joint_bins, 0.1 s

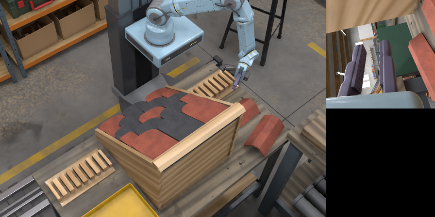R joints -27 55 -3 109 122 -94 -82, 577 32 154, 42 -89 -17, -13 12 -98, 20. Torso joints 504. Base. Camera 1325 -1071 1723, -44 39 -81, 64 77 2

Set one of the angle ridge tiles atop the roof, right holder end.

124 137 130 111 141 123 122 91 128 128 128 128
